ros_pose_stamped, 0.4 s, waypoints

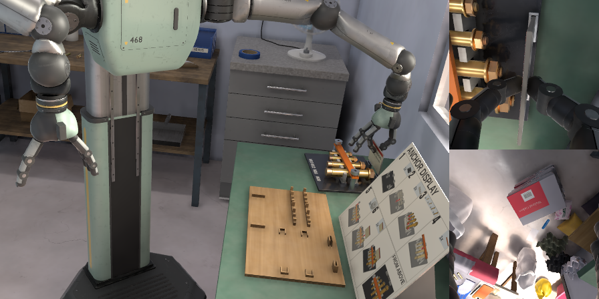R 381 -358 249, 0 0 -100, 0 100 0, 126, tips 0 -75 145, 23 74 147, 0 74 147, -23 74 147. L 426 691 101, -5 -7 -100, 55 83 -8, 0, tips 0 10 144, 23 -81 144, 0 -6 146, -23 -77 145. Camera 1330 -633 788, -72 54 -44, 57 82 8
right_pose: {position: {x: 0.3811, y: -0.3580, z: 0.2486}, orientation: {x: 0.000, y: -1.000, z: 0.000, w: 0.001}}
right_gripper: {position: 0.1261}
right_thumb: {thumb_x: 0.0000, thumb_y: -0.0753, thumb_z: 0.1451}
right_index: {index_x: 0.0230, index_y: 0.0736, index_z: 0.1467}
right_middle: {middle_x: 0.0000, middle_y: 0.0736, middle_z: 0.1467}
right_ring: {ring_x: -0.0230, ring_y: 0.0736, ring_z: 0.1467}
left_pose: {position: {x: 0.4258, y: 0.6909, z: 0.1009}, orientation: {x: -0.287, y: -0.957, z: 0.039, w: 0.014}}
left_gripper: {position: 0.0000}
left_thumb: {thumb_x: 0.0000, thumb_y: 0.0098, thumb_z: 0.1441}
left_index: {index_x: 0.0230, index_y: -0.0809, index_z: 0.1443}
left_middle: {middle_x: 0.0000, middle_y: -0.0059, middle_z: 0.1461}
left_ring: {ring_x: -0.0230, ring_y: -0.0775, ring_z: 0.1446}

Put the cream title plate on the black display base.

right_pose: {position: {x: 0.3813, y: -0.3579, z: 0.2485}, orientation: {x: 0.000, y: -1.000, z: 0.000, w: 0.001}}
left_pose: {position: {x: 0.4269, y: 0.6913, z: 0.0962}, orientation: {x: -0.287, y: -0.957, z: 0.040, w: 0.013}}
left_thumb: {thumb_x: 0.0000, thumb_y: -0.0033, thumb_z: 0.1377}
left_index: {index_x: 0.0230, index_y: -0.0806, index_z: 0.1445}
left_middle: {middle_x: 0.0000, middle_y: 0.0150, middle_z: 0.1346}
left_ring: {ring_x: -0.0230, ring_y: -0.0782, ring_z: 0.1448}
